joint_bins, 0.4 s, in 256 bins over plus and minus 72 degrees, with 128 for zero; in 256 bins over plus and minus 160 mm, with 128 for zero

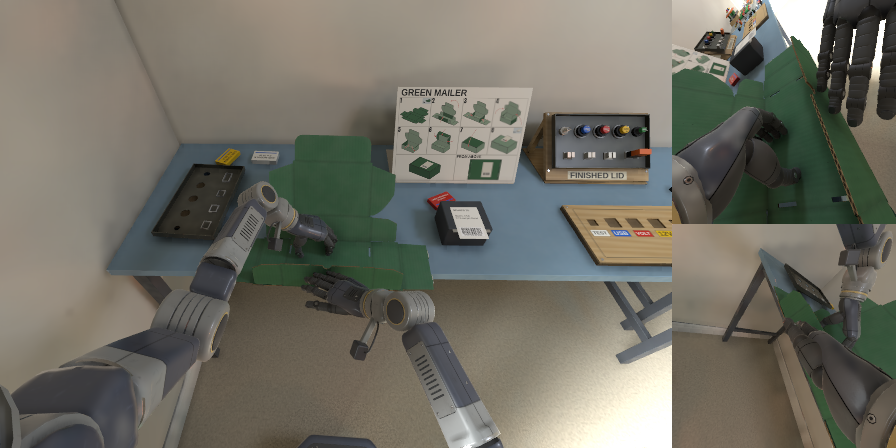R joints 14 3 -36 90 31 -55 -42, 424 22 815, 10 14 -99, 56 81 17, 30, tips 56 104 74, 27 143 97, 4 154 102, -17 145 98, -37 122 87. L joints 6 47 -18 36 50 -72 -81, 596 94 817, 1 0 -100, -23 97 0, 58, tips 16 -10 125, 21 -82 125, 4 -84 125, -12 -84 121, -27 -86 109. Torso joints 644. Base. Camera 106 5 1503, 66 4 -75, 6 -100 0

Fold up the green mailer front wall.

125 140 128 115 135 133 128 79 128 128 128 128 128 128 128 128 128 128 128 128 128 127 131 128 128 128 128 128 128 128 153 127 128 127 128 128 128 128 129 128 128 128 128 128 128 128 128 128 128 128
